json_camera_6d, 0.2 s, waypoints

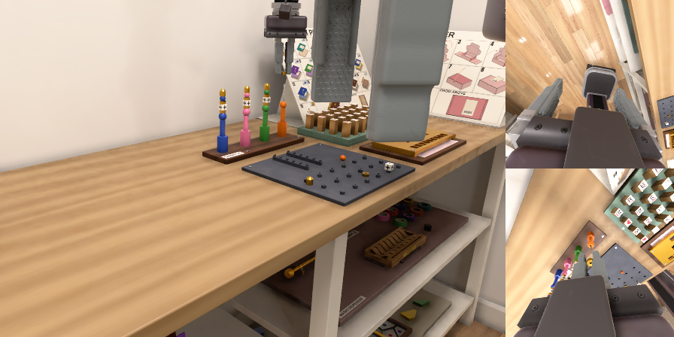R 74 -243 1094, -2 94 33, 99 -1 10, 13. L 64 -43 275, -2 94 33, -15 -33 93, 94. Base. Camera 303, 3 -94 -33
{"right": {"position": [0.074, -0.243, 1.094], "rotation": [-0.098, -0.329, 0.939, 0.995, -0.014, 0.099], "gripper": 0.013}, "left": {"position": [0.064, -0.043, 0.275], "rotation": [-0.988, 0.029, -0.149, -0.150, -0.331, 0.932], "gripper": 0.094}, "base": [0.000, 0.000, 0.000]}

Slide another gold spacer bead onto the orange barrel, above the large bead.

{"right": {"position": [0.077, -0.234, 1.097], "rotation": [-0.098, -0.329, 0.939, 0.995, -0.014, 0.099], "gripper": 0.009}, "left": {"position": [0.065, -0.043, 0.274], "rotation": [-0.988, 0.028, -0.150, -0.150, -0.332, 0.931], "gripper": 0.094}, "base": [0.000, 0.000, 0.000]}
